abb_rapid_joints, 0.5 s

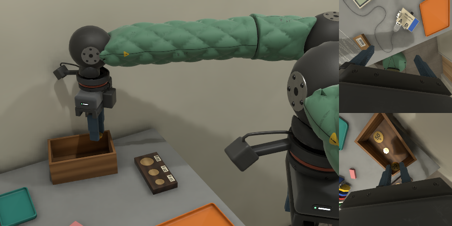R joints 93 15 -96 35 -85 88 -160, 1103 -217 98, 3 0 -100, 0 -100 0, 23. L joints 102 43 -87 111 102 -97 68, 707 143 235, 0 0 -100, 0 -100 0, 110. Torso joints 500. Camera 803 497 619, 15 -84 -53, -98 -18 1
T_ROB_R: MoveAbsJ [93.3,15.4,-95.8,35.2,-85.1,87.5,-160.3], vmax, fine, tool0;
T_ROB_R: g_MoveTo 22.9;
T_ROB_L: MoveAbsJ [102.2,43.5,-87.0,110.9,101.9,-97.3,68.4], vmax, fine, tool0;
T_ROB_L: g_MoveTo 110.0;
Set_torso [500.1];

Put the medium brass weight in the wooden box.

T_ROB_R: MoveAbsJ [90.0,14.4,-96.1,33.3,-85.8,84.3,-161.1], vmax, fine, tool0;
T_ROB_R: g_MoveTo 0.0;
T_ROB_L: MoveAbsJ [102.2,43.4,-87.0,110.9,101.9,-97.3,68.4], vmax, fine, tool0;
